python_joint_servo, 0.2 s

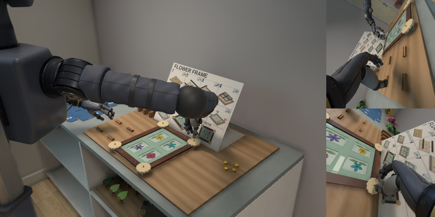R joints 44 78 -68 86 117 -41 -58, 483 -442 77, 0 0 -100, 71 70 0, 23, tips 15 27 124, 23 65 125, 6 66 125, -10 40 65, -21 39 59. L joints 66 40 -105 100 68 0 -32, 499 1 76, 45 -36 -82, 4 92 -38, 48, tips 15 -15 124, 23 -78 125, 6 -79 125, -10 -40 66, -21 -39 60. Torso joints 755. Base. Camera -574 -769 748, 82 36 -44, 38 -93 -5
right.servo_j([0.771, 1.361, -1.185, 1.497, 2.033, -0.710, -1.017])
right.gripper.move(0.023)
right.move_thumb(0.015, 0.027, 0.124)
right.move_index(0.023, 0.065, 0.125)
right.move_middle(0.006, 0.066, 0.125)
right.move_ring(-0.010, 0.040, 0.065)
right.move_little(-0.021, 0.039, 0.059)
left.servo_j([1.150, 0.693, -1.828, 1.742, 1.190, 0.001, -0.564])
left.gripper.move(0.048)
left.move_thumb(0.015, -0.015, 0.124)
left.move_index(0.023, -0.078, 0.125)
left.move_middle(0.006, -0.079, 0.125)
left.move_ring(-0.010, -0.040, 0.066)
left.move_little(-0.021, -0.039, 0.060)
torso.move(0.755)
base.move(0.000, 0.000, 0.000)

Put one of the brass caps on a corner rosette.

right.servo_j([0.700, 1.392, -1.134, 1.367, 2.220, -0.830, -1.322])
right.gripper.move(0.026)
right.move_thumb(0.015, 0.026, 0.124)
right.move_index(0.023, 0.067, 0.125)
right.move_middle(0.006, 0.067, 0.125)
right.move_ring(-0.010, 0.040, 0.066)
right.move_little(-0.021, 0.039, 0.060)
left.gripper.move(0.049)
left.move_thumb(0.016, -0.014, 0.124)
left.move_index(0.024, -0.079, 0.125)
left.move_ring(-0.010, -0.040, 0.065)
